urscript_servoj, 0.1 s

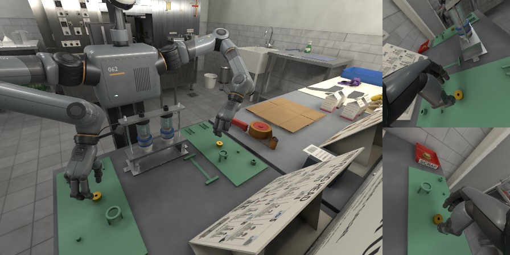R joints 69 90 -76 134 -127 83 -74, 440 -254 70, 1 0 -100, 77 -64 1, 42, tips 17 18 124, 26 76 125, 6 76 125, -13 40 67. L joints 92 106 -116 113 -41 43 104, 444 272 102, -1 0 -100, -37 93 0, 44, tips 17 -17 124, 26 -77 124, 6 -77 125, -13 -40 66. Torso joints 585. Base. Camera 891 -210 527, -68 49 -55, 56 83 4
servoj([1.2090, 1.5659, -1.3281, 2.3302, -2.2188, 1.4506, -1.2885]) # right
rq_move(144) # right
set_thumb([0.017, 0.018, 0.124]) # right
set_index([0.026, 0.076, 0.125]) # right
set_middle([0.006, 0.076, 0.125]) # right
set_ring([-0.013, 0.040, 0.067]) # right
servoj([1.6089, 1.8420, -2.0317, 1.9755, -0.7105, 0.7572, 1.8233]) # left
rq_move(139) # left
set_thumb([0.017, -0.017, 0.124]) # left
set_index([0.026, -0.077, 0.124]) # left
set_middle([0.006, -0.077, 0.125]) # left
set_ring([-0.013, -0.040, 0.066]) # left
set_torso([0.585])
set_base([0.000, 0.000, 0.0000])

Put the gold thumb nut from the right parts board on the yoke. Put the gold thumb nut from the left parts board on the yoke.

servoj([1.1919, 1.5460, -1.3402, 2.3223, -2.2479, 1.4478, -1.2721]) # right
rq_move(145) # right
servoj([1.5313, 1.7985, -2.0544, 1.9639, -0.6776, 0.6554, 1.7539]) # left
set_base([0.000, 0.000, -0.0002])
